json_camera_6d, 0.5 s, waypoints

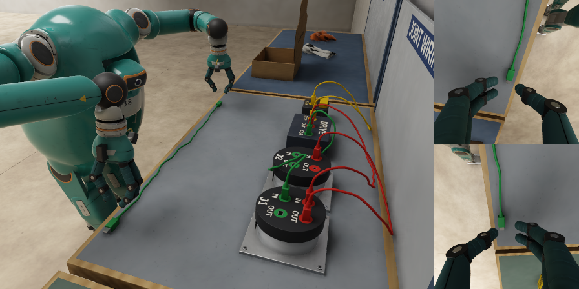R -221 115 734, -4 94 33, 95 14 -28, 28, tips 0 -23 145, 12 22 147, -12 22 146. L 14 -223 1322, 5 79 61, -99 -5 16, 28, tips 0 23 146, 12 -22 147, -12 -22 147. Base. Camera 539, -1 -87 -49
{"right": {"position": [-0.221, 0.115, 0.734], "rotation": [0.306, -0.306, 0.901, 0.951, 0.137, -0.276], "gripper": 0.028, "thumb": [0.000, -0.023, 0.145], "index": [0.012, 0.022, 0.147], "middle": [-0.012, 0.022, 0.146]}, "left": {"position": [0.014, -0.223, 1.322], "rotation": [-0.157, 0.609, -0.778, -0.986, -0.054, 0.156], "gripper": 0.028, "thumb": [0.000, 0.023, 0.146], "index": [0.012, -0.022, 0.147], "middle": [-0.012, -0.022, 0.147]}, "base": [0.000, 0.000, 0.000]}

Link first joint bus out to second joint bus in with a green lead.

{"right": {"position": [-0.236, 0.133, 0.740], "rotation": [0.303, -0.304, 0.903, 0.951, 0.153, -0.268], "gripper": 0.027, "thumb": [0.000, -0.023, 0.146], "index": [0.012, 0.022, 0.147], "middle": [-0.012, 0.022, 0.146]}, "left": {"position": [0.009, -0.218, 1.348], "rotation": [-0.160, 0.622, -0.766, -0.986, -0.063, 0.155], "gripper": 0.028, "thumb": [0.000, 0.023, 0.145], "index": [0.012, -0.022, 0.147], "middle": [-0.012, -0.022, 0.146]}, "base": [0.000, 0.000, 0.000]}
